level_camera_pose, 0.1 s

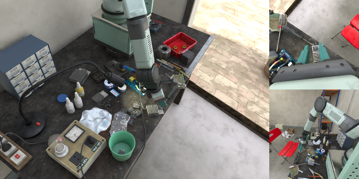R 176 791 577, 41 91 8, 18 0 -98, 33. Camera 853, 4 78 63, 100 -6 0
R544698394541591508518500402033

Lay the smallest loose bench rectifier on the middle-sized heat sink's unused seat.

R543689394541591508518500402033
